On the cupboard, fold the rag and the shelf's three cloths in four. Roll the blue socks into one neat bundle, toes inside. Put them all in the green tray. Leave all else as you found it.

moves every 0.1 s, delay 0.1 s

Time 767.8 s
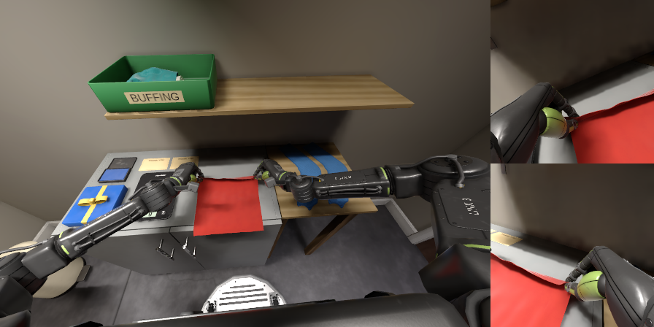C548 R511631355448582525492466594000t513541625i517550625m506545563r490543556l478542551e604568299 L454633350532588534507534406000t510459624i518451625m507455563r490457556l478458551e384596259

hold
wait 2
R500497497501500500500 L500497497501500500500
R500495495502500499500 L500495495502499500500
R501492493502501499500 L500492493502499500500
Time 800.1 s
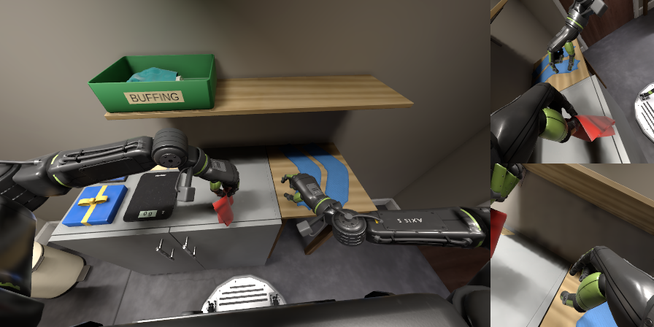C548 R535619331468581549482444581019t515523625i515571625m506544574r490540566l479539560e624565272 L484607315495600498404495472000t515460622i517445623m507455563r489457556l478458551e391562290

L500498493499484502500e502494503
L500498493499484502500
L501498494500484501500t501495499
L501498493500484501500
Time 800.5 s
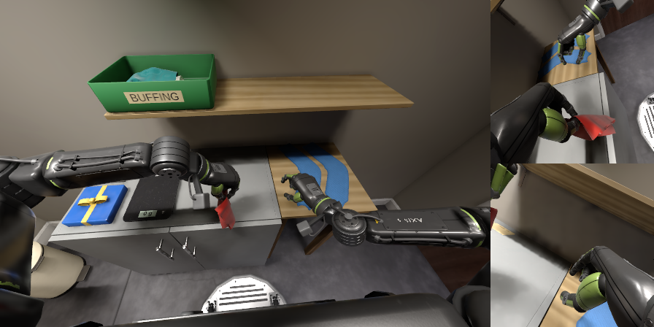C548 R535619331468581549482444581019t515523624i515571625m506544574r490540566l479539560e624565272 L485607312493600496416492447000t515460622i517445623m507455563r489457556l478458551e392560291

L500499493499485502500
L500499494499486501500t501495498i501505498
L501499493499486501500
L501499492499486501500
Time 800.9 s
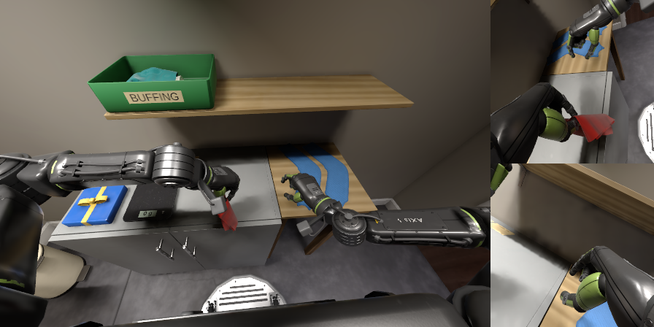C548 R535619331468581549482444581019t515523624i515571625m506544574r490540566l479539560e624565272 L485607310493599493430490429000t515459622i517444624m507455563r489457556l478458551e394560293

L501500493499486501500
L501500492498485501500
L501501491497484501500
L502501490497484501500e514498510
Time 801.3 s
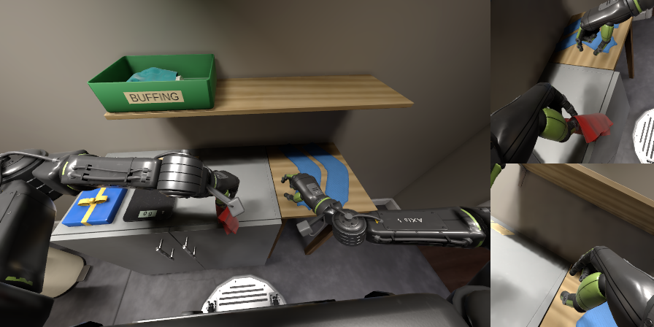C548 R535619331468581549482444581019t515523625i515571625m506544574r490540566l479539560e624565272 L486607307493599489445487417000t515460622i517444623m507455563r489457556l478458551e399561296

L502501490498483501500
R499499499 L502501491498483501500
L502502491497484501500
L501503490497485501500
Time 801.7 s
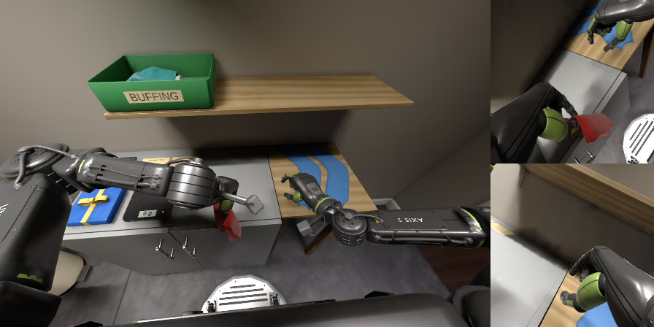C548 R535619331468581549482444581019t515523625i515571625m506544574r490540566l479539560e624565272 L487607303496598483471482406000t515460622i517445623m507455563r489457556l478458551e406561301

L501503490497485501500
L501503491497486500500e513496506
L501503492498488500500e511488506
L501503492498489501500e510486507
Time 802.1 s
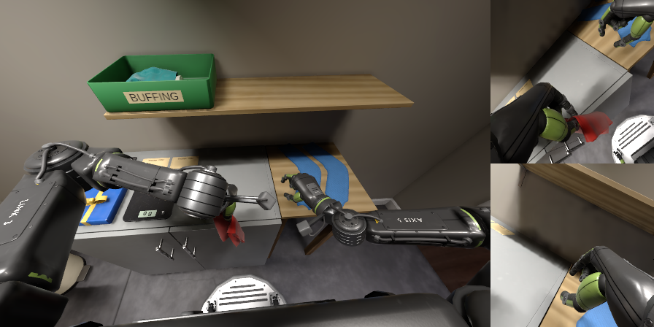C548 R535619331468581549482444581019t515523625i515571625m506544574r490540566l479539560e624565272 L488609299499597477493477403000t515460622i517445623m507455563r489457556l478458551e412562304

L501504492498491501500e511491505
L500504494499492501500e509493504
L500505495499494500500e505493503
L500505496499497500500e503496502
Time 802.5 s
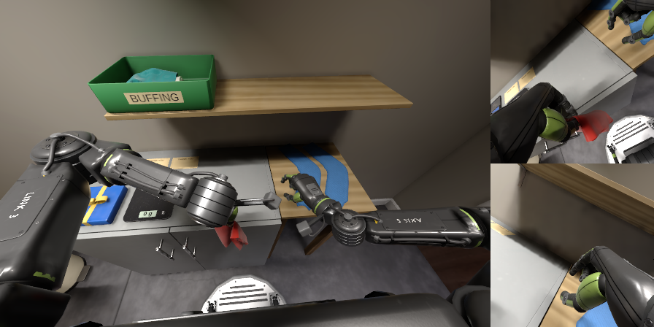C548 R535620331468581549482444581019t515523624i515571625m506544574r490540566l479539560e624565273 L488612296501597475506475403000t515460622i517445623m507455563r489457556l478458551e416558306

Le502498501
L499500498
hold
L499499499
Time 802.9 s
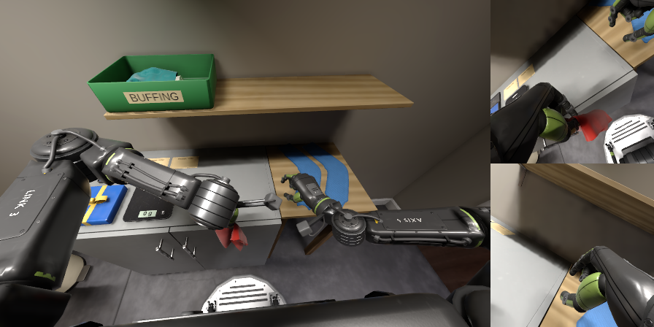C548 R535619331468581549482444581019t515523625i515571625m506544574r490540566l479539560e624565273 L489613295501597474508474404000t515460622i517445623m507455563r489457556l478458551e417556306

hold
L499502499
L499508498
L499514497
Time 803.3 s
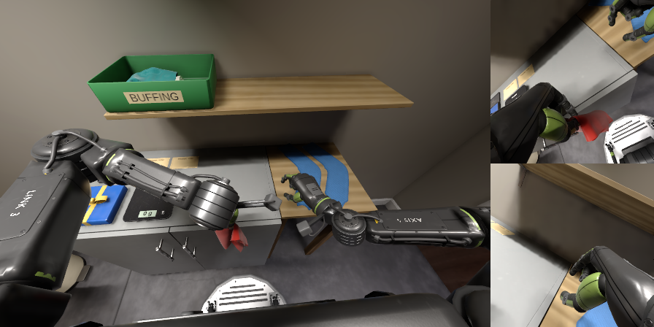C548 R535619331468581549482444581019t515523625i515571625m506544574r490540566l479539560e624565273 L489613295501597474508474404000t515460622i517445623m507455563r489457556l478458551e417556306

L499519497
L499521498
L499522498
L499519498
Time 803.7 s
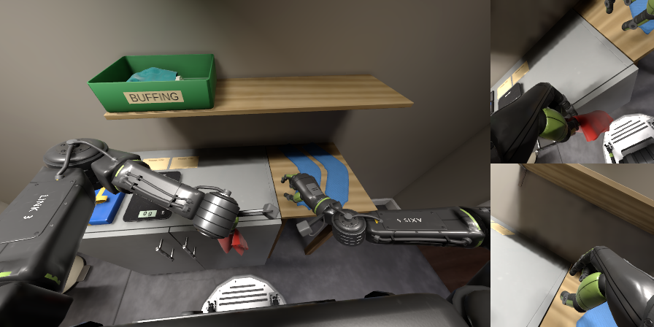C548 R535619331468581549482444581019t515523625i515571625m506544574r490540566l479539560e624565273 L489623294501597474508474404000t515460622i517445623m507455563r489457556l478458551e417562306

L500513499e500505500
L499508500
L498503502
L498500505
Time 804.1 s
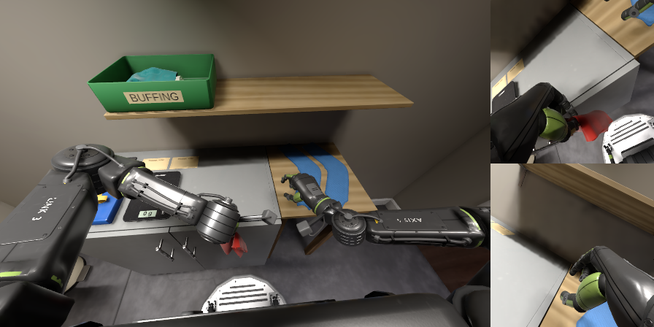C548 R535619331468581549482444581019t515523625i515571625m506544574r490540566l479539560e624565273 L488628294501597474508474404000t515460622i517445623m507455563r489457556l478458551e418565305

L497499509
L496499512
L495499515
L495500516
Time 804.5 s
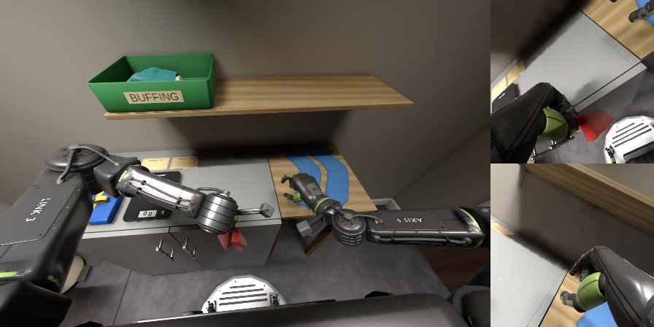C548 R535619331468581549482444581019t515523624i515571625m506544574r490540566l479539560e624565273 L487628299501597474508474404000t515460622i517445623m507455563r489457556l478458551e415565305

L495500517
L495500517
L494500517
L494500516
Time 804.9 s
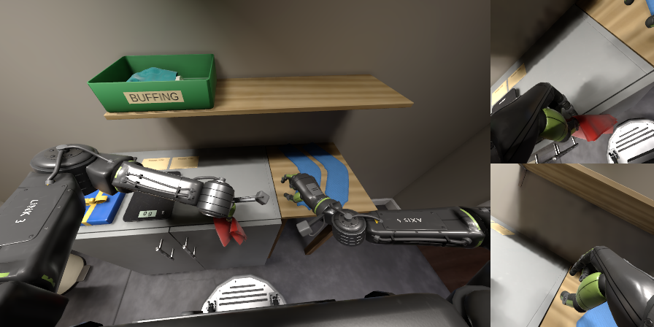C548 R535619331468581549482444581019t515523625i515571625m506544574r490540566l479539560e624565273 L486629306501597474508474404000t515460622i517445623m507455563r489457556l478458551e412563303

L494500515e495496498
L494501515e494496498
L494502516e494497498
L493503516
